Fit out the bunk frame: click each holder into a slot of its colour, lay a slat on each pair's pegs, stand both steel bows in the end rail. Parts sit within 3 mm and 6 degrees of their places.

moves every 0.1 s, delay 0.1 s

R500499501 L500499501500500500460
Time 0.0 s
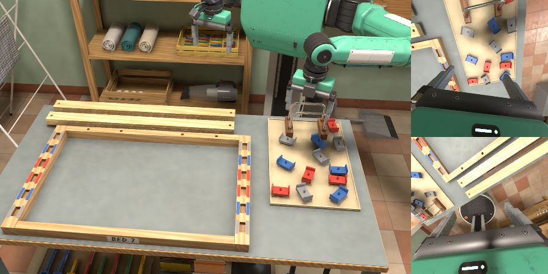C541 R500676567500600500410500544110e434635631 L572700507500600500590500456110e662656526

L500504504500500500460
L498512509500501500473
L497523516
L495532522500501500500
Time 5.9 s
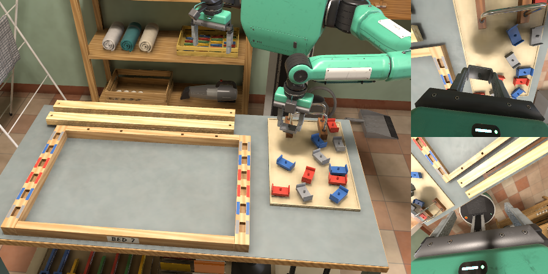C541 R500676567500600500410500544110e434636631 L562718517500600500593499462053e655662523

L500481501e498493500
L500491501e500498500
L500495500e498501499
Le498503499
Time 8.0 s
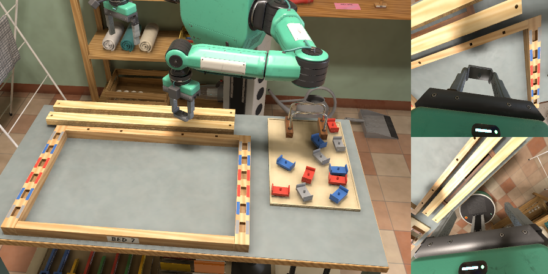C541 R419677587500600499422501562110e367635665 L469713525501600499582499443053e558660511

B509485491
B505493496
L503499500500500501500 B507493495
B514486490
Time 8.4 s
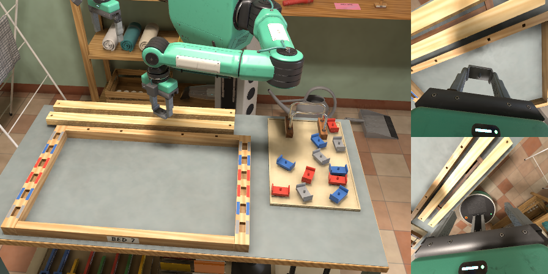C541 R411676590500600499423501564110e362635668 L459713527501600500581499441053e551660511

B523477484
B532468479
B538461474
B543455471
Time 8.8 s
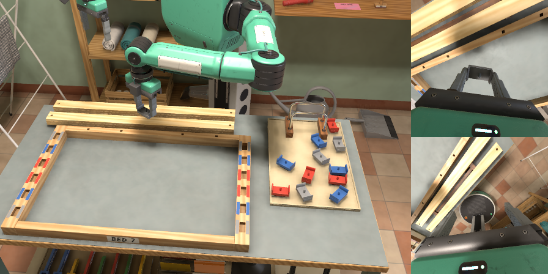C541 R396676593500600500426500567110e350636673 L442713528500600500578500438053e532661508

B545453469
B546452468
B544453469
B542456471
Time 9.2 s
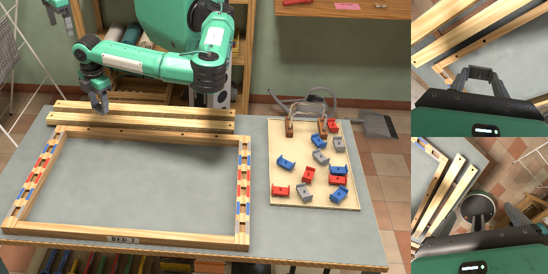C541 R359676604500600500433500575110e319635690 L398713534500600500572499430053e481660506

B538460473
B533466477
B525474482
B517483488
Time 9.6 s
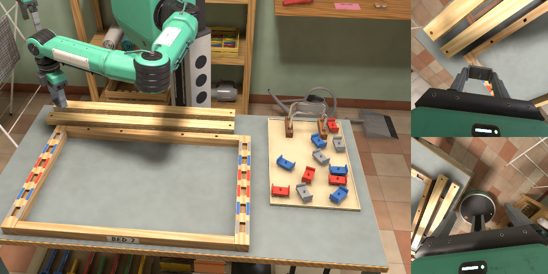C541 R335677614500600500438500579110e304635700 L369713542501600499567499426053e456660507

L504499499 B508492494
hold
hold
hold
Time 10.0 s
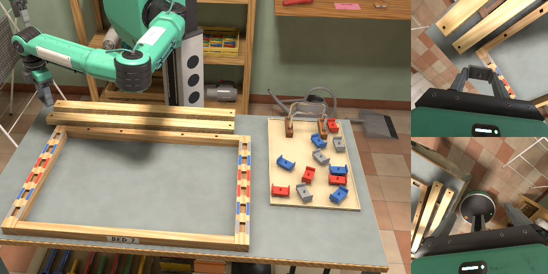C541 R328676617500600499440500580110e298635704 L360713544500600499565499424053e446660507

hold
hold
hold
R502499501
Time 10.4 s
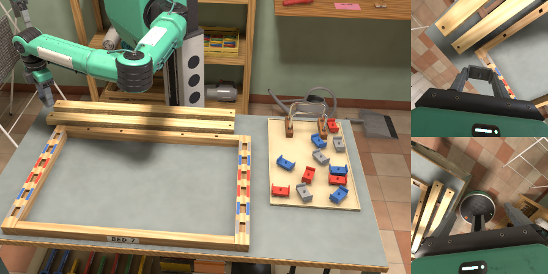C541 R328676617500600500440500580110e298636704 L360713544500600500565499424053e446660507

hold
hold
hold
L501500500500496500500
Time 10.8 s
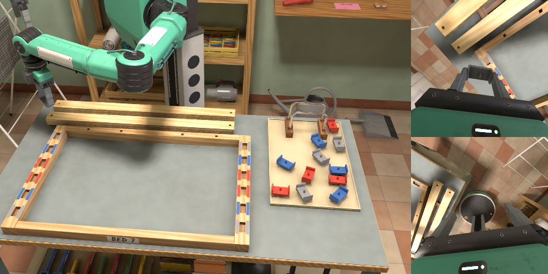C541 R328676617500600500440500580110e298635704 L360713544500600500565500424053e446660507

L501502500500491500500
L501503499500486500500
L502504499500483500500
L502504499500481500500
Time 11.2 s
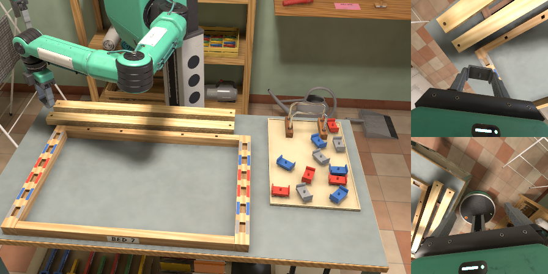C541 R328676617500600500440500580110e298635704 L360714544500600500574499432053e446661507

L502504499500481500500
L501504498500481500500
L501505498500481500500
L501504499500481500500
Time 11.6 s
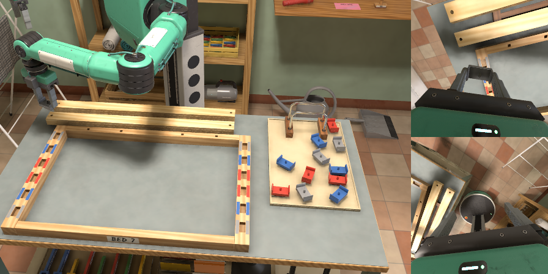C541 R328676617500600500440500580110e298635704 L361716543501600500589499455053e447662507

L502504499500481500500
L502504498500480500500e501498500
L501504498500481500500e500499500
L501504499499481500500
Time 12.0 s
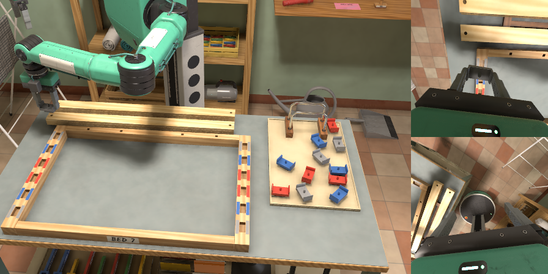C541 R328676617500600500440500580110e298636704 L361719542501600500598499482053e447662507

L501505499500481500500
L502505499500481501500
L502504498500481501500
L502504499500481500500
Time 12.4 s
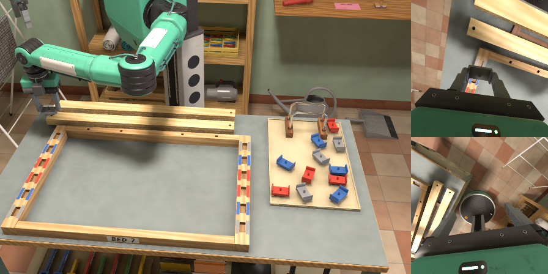C541 R328676617500600500440500580110e298635704 L362721541501600500599499510053e448663507

L501505499500481500500
L501505499500481500500
L501505499500481500500
L502505498500480500500
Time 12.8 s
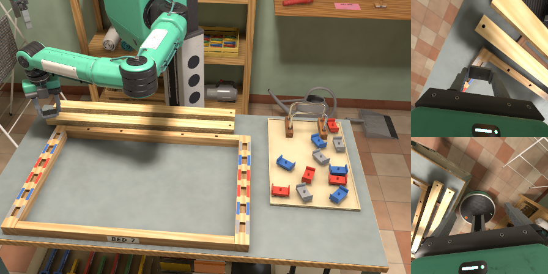C541 R328676617500600500440500580110e298635704 L362723540501600500591499540053e449665506

L502505498500481500500e500501500
L502505498500481500500e500499500
L501505499500481500500
L501505499500481500500
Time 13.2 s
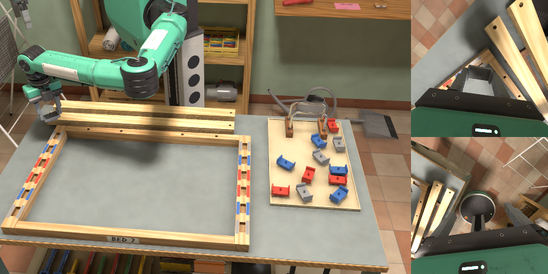C541 R328676617500600500440500580110e298635704 L362726539501600500579499562053e449665506

L501506499500481500500
L502506498500481500500
L502507499500481500500
L501507499500481500500
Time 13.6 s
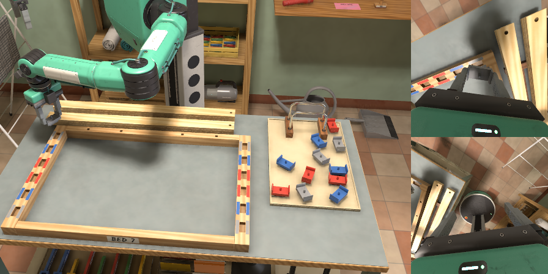C541 R328676617500600500440500580110e298635704 L363729538501600501558499581053e450666506

L501507499499481500500
L501508498499481500500
L502509499500481500500
L502510499500482500500
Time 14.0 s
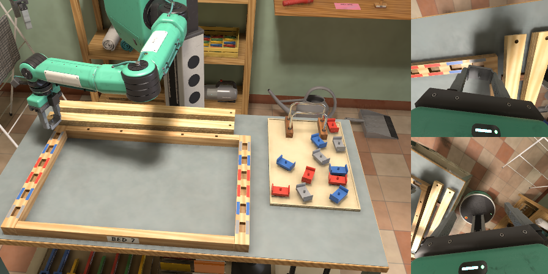C541 R328676617500600500440500580110e298635704 L363732537501600500533500594053e450668506

L501510499500484500500
L501511500500489500500e499504500
L501511500500493500500e499503500
L501507501e499502500
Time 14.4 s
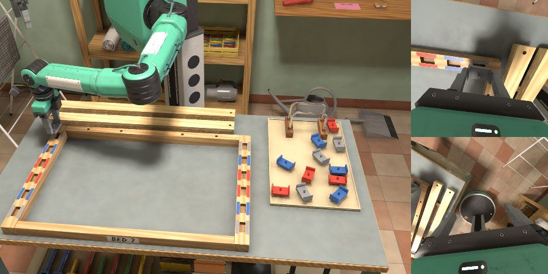C541 R328676617500600500440500580110e298635704 L363738536501600500510499599053e450670506

hold
L500499501
hold
hold
L501501501
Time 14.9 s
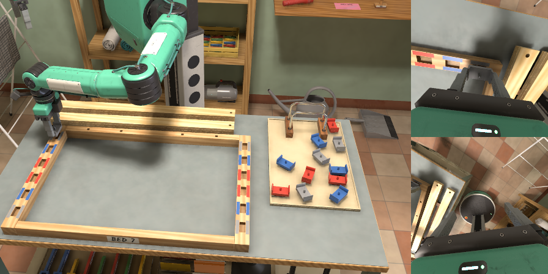C541 R328676617500600500440500580110e298635704 L363739536501600500509500600053e450670506

L501503500500500501500
L500504500
L500505501
L501507501
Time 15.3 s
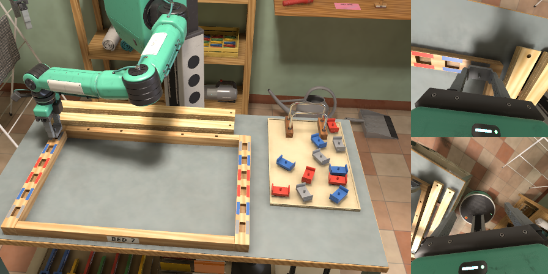C541 R328676617500600500440500580110e298635704 L363741536500600500509500600053e450671506

L501509501
L501513501
L501517501
L501516500
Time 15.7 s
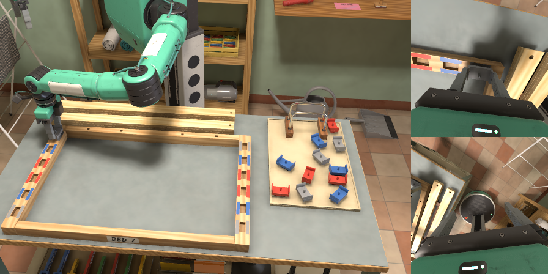C541 R328676617500600500440500580110e298635704 L363743536500600500509500600053e450672506

L501514500
L501505500
L501499500
L501497501
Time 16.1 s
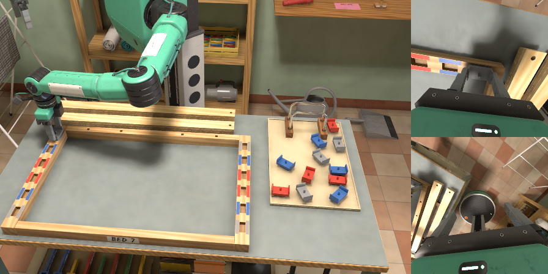C541 R328677617500600500440500580110e298636704 L363744536500600500509500600053e450673506

hold
hold
hold
L501499501500500500500
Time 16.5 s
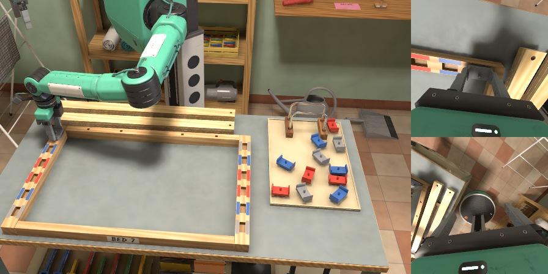C541 R328676617500600500440500580110e298636704 L363744536500600500509500600053e450673506

hold
hold
hold
L501499501500500500511
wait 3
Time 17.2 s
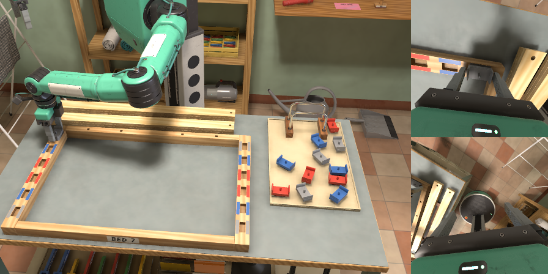C541 R328676617500600500440500580110e298635704 L363744536500600500509500600064e450673506

L501498501
L501489501
L503477500
L518475497500502500500
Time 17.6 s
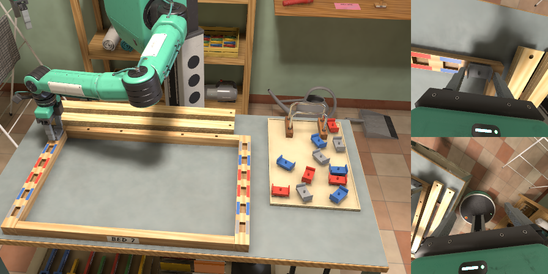C541 R328676617500600500440500580110e298636704 L364741536500600500509500600064e450672506

L537481494500503500500
L551489492500504500500
L555495491500505500500
L556499491500505500500
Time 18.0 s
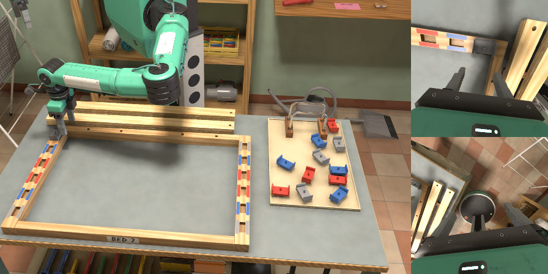C541 R328676617500600500440500580110e298635704 L382734533500600500514500599064e471669505

L556500492500505500480
L555500492500505499500
L556499492500505499500
L556499492500505499500
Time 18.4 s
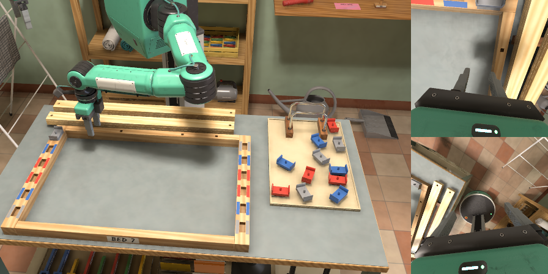C541 R328676617500600500440500580110e298636704 L403734529500600500521500598044e490670507

L556499492500505500500
L555499491500505500500
L555499491500504500500
L556499492500504499500
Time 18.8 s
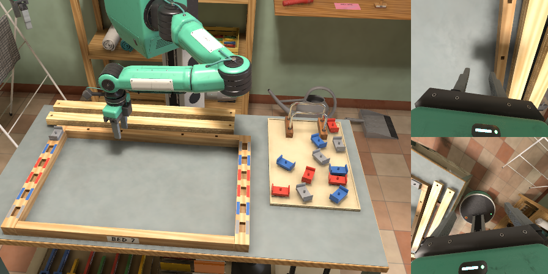C541 R328676617500600500440500580110e298636704 L429734525499600500528500596044e522671521

L556499492500505499500e551504541
L555499492500505499500e548506545
L555499492500505500500e544505547
L555499491500505500500e540504549
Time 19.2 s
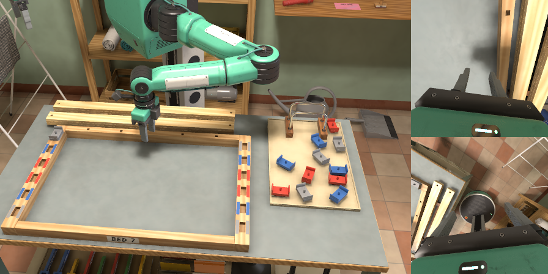C541 R328676617500600500440500580110e298636704 L450734522500600501534499594044e539673535

L556500491500505499500e535504549
L555499491499505499500
L556499492499505499500
L556499492500505500500e522501548
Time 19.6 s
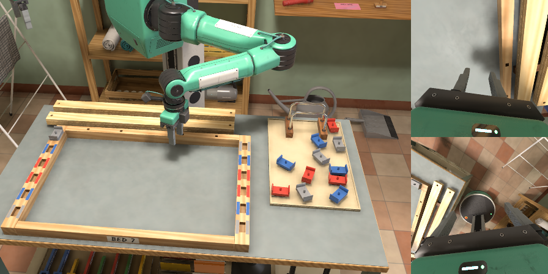C541 R328676617500600500440500580110e298636704 L476734517500600500542499591044e558674562

L555499492500505500500e517502544
L555499491500505500500e513499539
L556499491500505499500e511497536
L555499492499505499500e508500533
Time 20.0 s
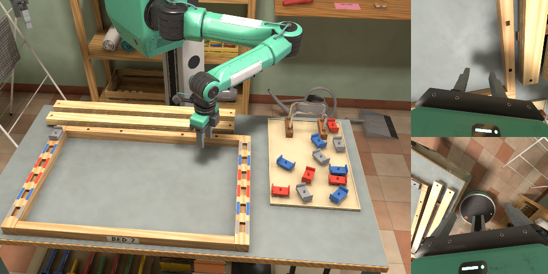C541 R328677617500600500440500580110e298635704 L497734514500600501548499588044e563674577

L555499492499505499500e506499529
L556499492500505500500e505498526
L556499491500505500500e503498520
L555499491500504499500e502499515
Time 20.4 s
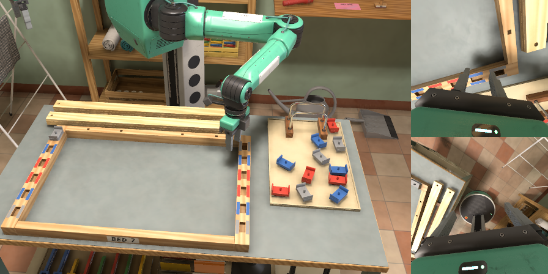C541 R328676617500600500440500580110e298636704 L523734510500600501555499584044e566674592

L555499491499504499500
L556499492499505499500
L555499492500505499500e501498506
L551504492500505500500e500503502
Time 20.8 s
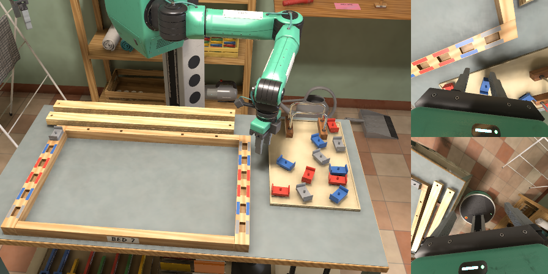C541 R328676617500600500440500580110e298636704 L547734506500600501560499580044e567673596

L545509493500504500500e500504500
L532513496e499504498
Re500500500 L516515499500501499500e500507498
L504510500
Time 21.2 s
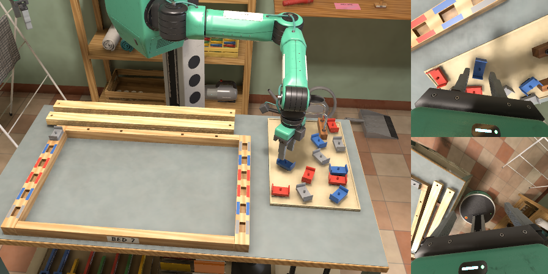C541 R328676616500600499440500580110e298635704 L561739504500600501563499577044e566675596

hold
hold
hold
L501509500
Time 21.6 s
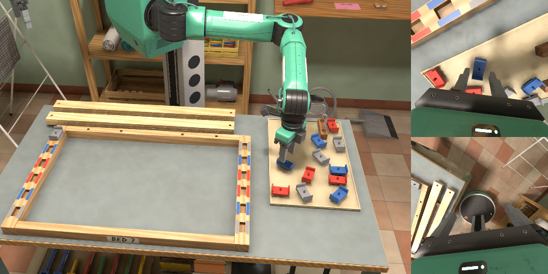C541 R328676617500600500440500580110e298636704 L561741504501600501563499577044e566675596

L501518499
L501520499
L500516501499501500500
L500508502
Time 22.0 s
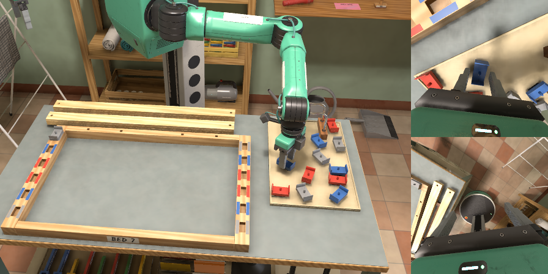C541 R328676616500600500440500580110e298636704 L561748503501600501563499577044e566677594

L500502502
hold
L500499501500500500460
L500499501500500500460
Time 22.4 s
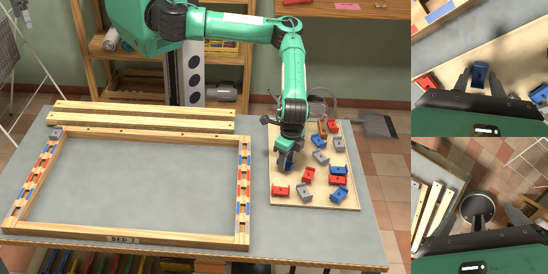C541 R328676617500600500440500580110e298636704 L561749503501600501564499577032e566678595

L501499501500500500469
hold
hold
L500499501
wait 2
L500486501e500500500
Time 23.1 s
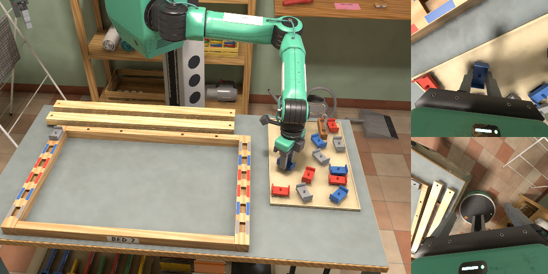C541 R328676617500600500440500580110e298636704 L561749503501600501564499577029e566678595

L497473501500499500500
L487461503500496500500
L475458504500492500500e501484502
L460468505500487500500e500491498
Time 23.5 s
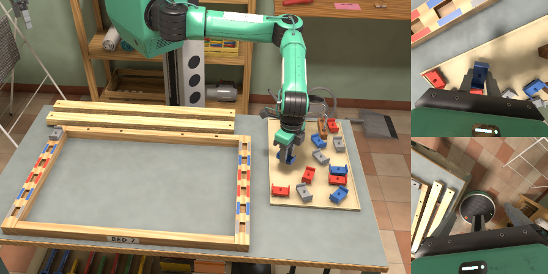C541 R328676617500600500440500580110e298636704 L559740503501600501562499578029e566675595

L449484505500484501500e500498495
L443495505500482501500e499500491
L442499506500482501500e498501485
L442499506500482500500e498501483
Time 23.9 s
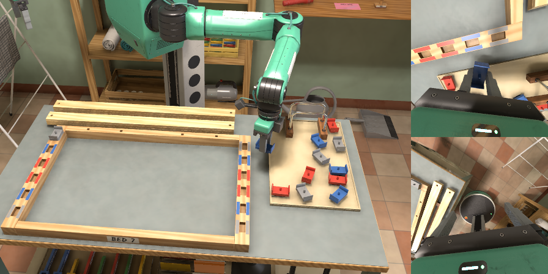C541 R328677617500600500440500580110e298636704 L539732505501600500544499590029e566672594

L442500507500482500500e496504477
L442498507500481501500
L443499506500481501500
L443499506500482501500e492501467
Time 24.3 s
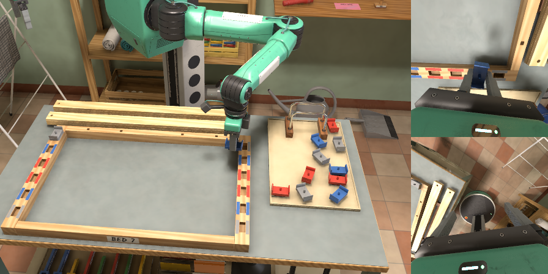C541 R328676617500600500440500580110e298635704 L512732507501600500515499599029e564672582

L442499506500482501500e488503461
L442499506500481500500e486502458
L443499507500481500500e483500456
L443499507500482501500e479501455
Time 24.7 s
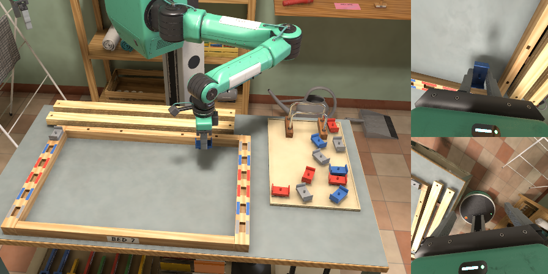C541 R328676617500600500440500580110e298636704 L490732509501600501492500600029e560673569

L443499506500482501500e476501453
L442498506500482501500e471499451
L442499506500481500500e465499449
L442498506500481500500
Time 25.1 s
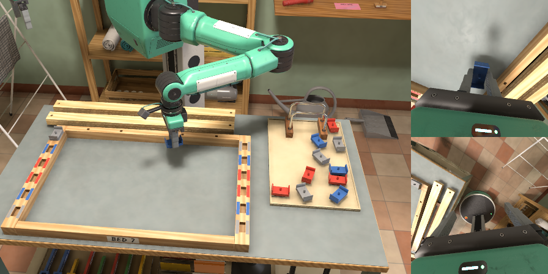C541 R328676617500600500440500580110e298635704 L463732511500600501463500593029e546673544

L443499506500481500500
L443499507500482501500
L443499507499482501500
L442498506499481500500
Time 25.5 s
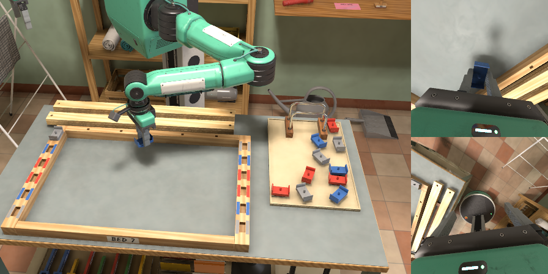C541 R328676617500600500440500580110e298635704 L438732513500600501440500580029e527671525

L442499506500481500500
L443499506500482501500
L443498507500482501500
Re500501498 L443498507500482501500e440495478
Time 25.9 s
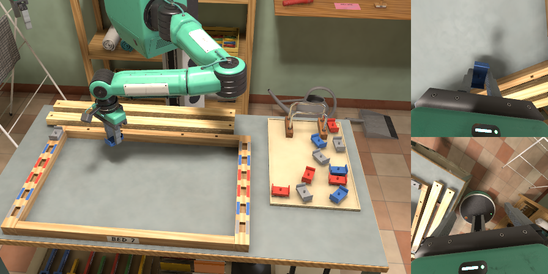C541 R328676617500600500440500580110e298635704 L417732514501600500423500563029e510671514

L443499506500482500500
L443498505499481500500
L443499506499481500500
L443499507499482501500
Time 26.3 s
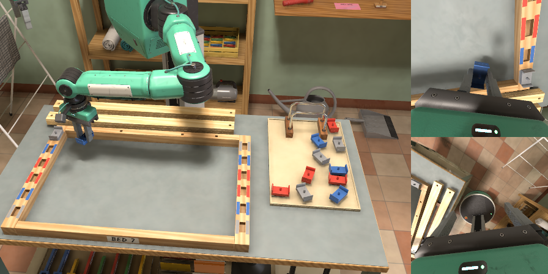C541 R328676617500600500440500580110e298635704 L392732516501600500409501541029e484669506

L444501507500483501500
L449508506500484501500
L458515504500486501500e455504502
L475518503499492501500
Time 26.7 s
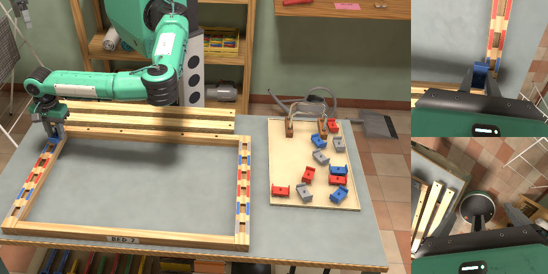C541 R328676617500600500440500580110e298635704 L367734519501600500401500514029e456671505

L490517501499497500500
L499510501500499500500
hold
hold
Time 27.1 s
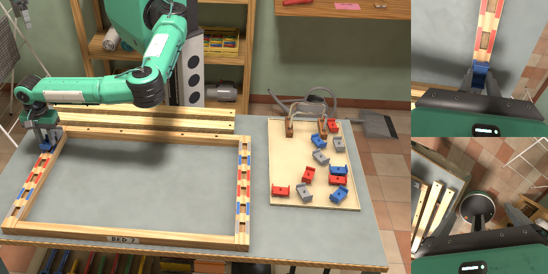C541 R328676617500600500440500580110e298635704 L362740519500600500400500508029e453672505

L501499501
hold
L501501500
L501503500499500500500
L500504500
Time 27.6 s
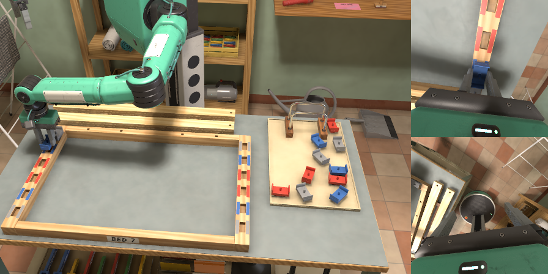C541 R328676617500600500440500580110e298635704 L362741519500600500400500509029e453672505

L500505501
L501507501
L501509501
L500513501
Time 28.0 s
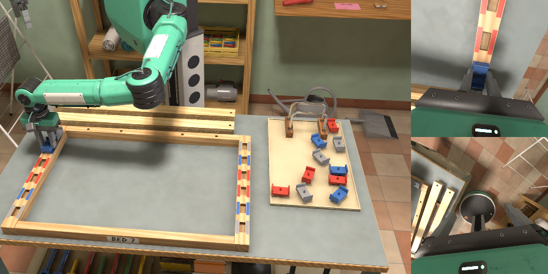C541 R328676617500600500440500580110e298635704 L362743519501600499400501508029e453673506

L500518501
L501517501
L501514500
L501505500
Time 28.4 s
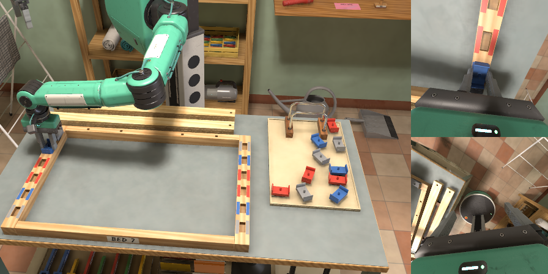C541 R329676617500600499440500580110e298635704 L362745519500600499400500508029e452675506

L501498500
L501497501
hold
hold
